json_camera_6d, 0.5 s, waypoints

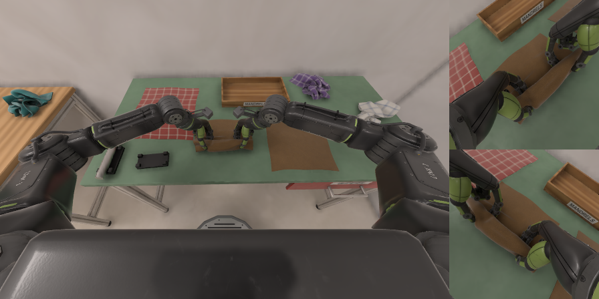R 62 -29 620, -21 78 59, -27 -63 73, 33, tips 15 24 124, 24 71 125, 6 71 126, -10 40 66, -21 39 60. L -72 -28 621, 21 78 59, -26 63 -73, 33, tips 15 -23 124, 24 -71 125, 6 -71 126, -10 -40 66, -22 -39 60. Base. Head 0 58. Camera 1389, 0 -53 -85
{"right": {"position": [0.062, -0.029, 0.620], "rotation": [-0.941, 0.007, -0.339, -0.269, -0.625, 0.733], "gripper": 0.033, "thumb": [0.015, 0.024, 0.124], "index": [0.024, 0.071, 0.125], "middle": [0.006, 0.071, 0.126], "ring": [-0.010, 0.040, 0.066], "little": [-0.021, 0.039, 0.060]}, "left": {"position": [-0.072, -0.028, 0.621], "rotation": [0.943, 0.004, -0.334, -0.262, 0.627, -0.734], "gripper": 0.033, "thumb": [0.015, -0.023, 0.124], "index": [0.024, -0.071, 0.125], "middle": [0.006, -0.071, 0.126], "ring": [-0.010, -0.040, 0.066], "little": [-0.022, -0.039, 0.060]}, "base": [0.000, 0.000, 0.000], "head": [0.000, 1.012]}

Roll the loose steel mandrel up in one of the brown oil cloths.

{"right": {"position": [0.060, -0.038, 0.621], "rotation": [-0.940, -0.051, -0.336, -0.269, -0.491, 0.829], "gripper": 0.033, "thumb": [0.015, 0.024, 0.124], "index": [0.024, 0.071, 0.125], "middle": [0.006, 0.071, 0.126], "ring": [-0.010, 0.041, 0.066], "little": [-0.021, 0.039, 0.059]}, "left": {"position": [-0.070, -0.036, 0.622], "rotation": [0.942, -0.053, -0.331, -0.263, 0.494, -0.829], "gripper": 0.033, "thumb": [0.015, -0.023, 0.124], "index": [0.024, -0.071, 0.125], "middle": [0.006, -0.072, 0.125], "ring": [-0.010, -0.040, 0.066], "little": [-0.021, -0.039, 0.060]}, "base": [0.000, 0.000, 0.000], "head": [-0.001, 1.012]}
